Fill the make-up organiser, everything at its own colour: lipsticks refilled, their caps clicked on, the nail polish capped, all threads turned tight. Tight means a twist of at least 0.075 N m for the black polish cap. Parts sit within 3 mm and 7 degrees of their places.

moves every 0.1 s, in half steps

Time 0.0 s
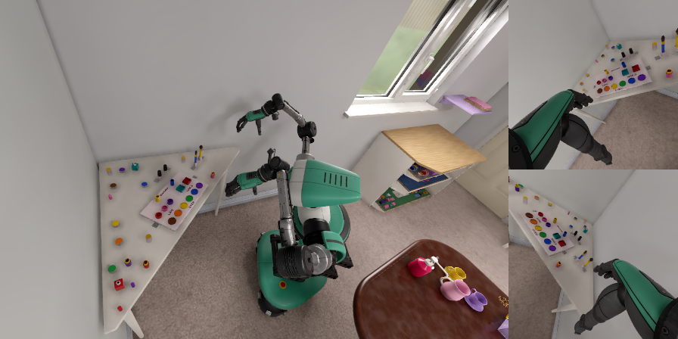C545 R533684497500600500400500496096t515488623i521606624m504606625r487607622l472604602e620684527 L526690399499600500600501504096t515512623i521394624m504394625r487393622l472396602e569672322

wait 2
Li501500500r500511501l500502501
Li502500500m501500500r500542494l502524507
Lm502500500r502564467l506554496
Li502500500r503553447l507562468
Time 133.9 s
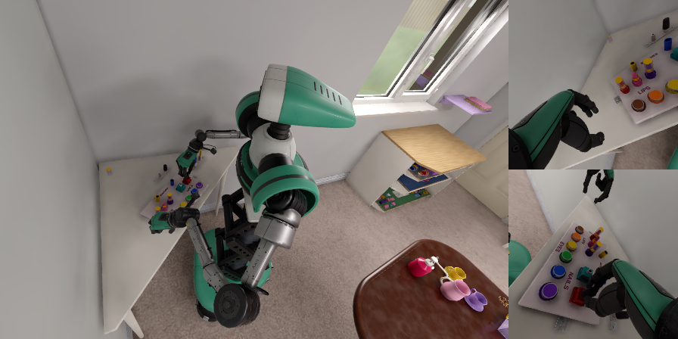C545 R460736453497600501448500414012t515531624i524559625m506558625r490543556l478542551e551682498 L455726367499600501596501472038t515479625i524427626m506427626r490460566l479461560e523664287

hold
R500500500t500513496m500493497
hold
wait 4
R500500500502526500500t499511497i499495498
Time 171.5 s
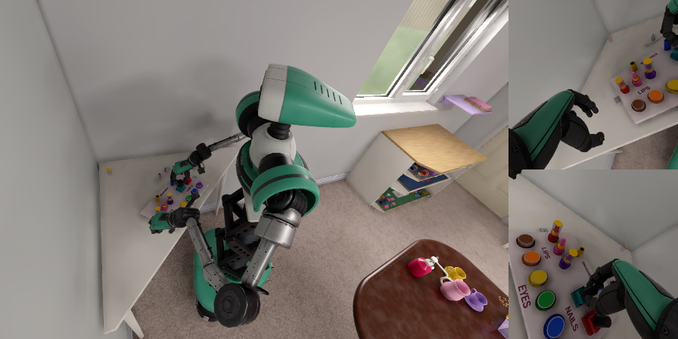C545 R455737440500600498401500488012t515534624i524561625m506561625r490540562l479539556e542680503 L455726367499600501596501472038t515479625i524427626m506427626r490460566l479461560e523664287

R500500502504620501500r500500497
R500500500504620501500m500492497r500501497l500500498e527572334
R502502500502620498500t502512496i499494498m500493497r500500498e474550382
R502502500502604498500t501506499i500497500m500497499r500500499e435532439
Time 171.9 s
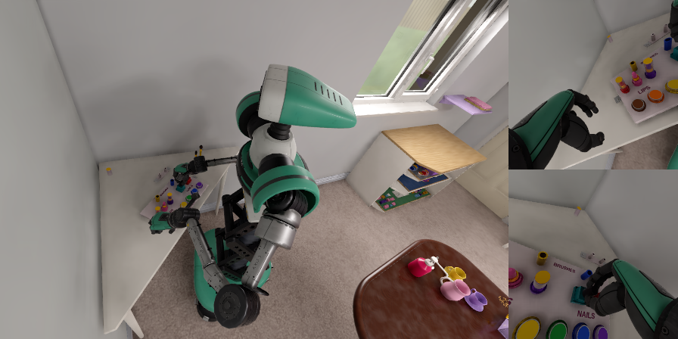C545 R455737440499600498426501567012t515533624i524561625m506561625r490540559l479539553e549696472 L455726367499600501596501472038t515479625i524427626m506427626r490460566l479461560e523664287

R500500502504578499500t499500500i500501500m499500500r500500502l500500501e439520461
R500500502502522498500t500499500m500501500r500500502
R500500498500460498500t500499500i500503500m500502500e510488539
R500500500500416498500t501498500i500503500m500503500
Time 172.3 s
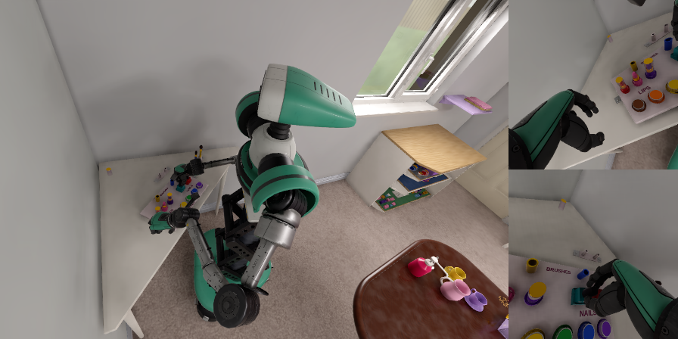C545 R455737440499600499427500568016t515531624i524563625m506562625r490540561l479539555e543697472 L455726367499600501596501472038t515479625i524427626m506427626r490460566l479461560e523664287

R500500500500394500500
R500500500500384500500i500501500e487428649
R498498500500382500500
R498498498498382500500t500499500r500500502l500500502
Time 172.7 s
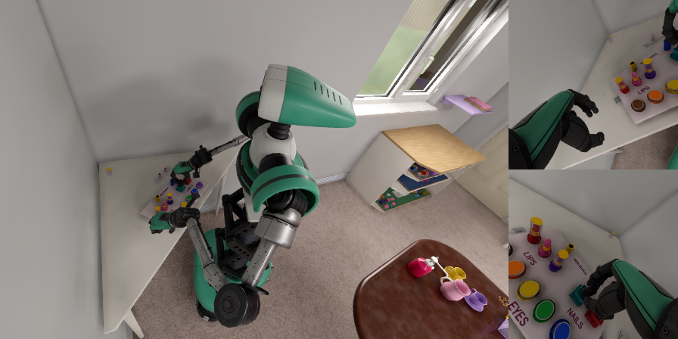C545 R455737440499600500400499492019t515530624i524564625m506565625r490540561l479539555e541683500 L455726367499600501596501472038t515479625i524427626m506427626r490460566l479461560e523664287

R499498496498382500500
R498498498498392500500i500501500m501501500r500500503l501499502
R498496500498408500500t500499500l500500502
R498496502498418500500r500500502
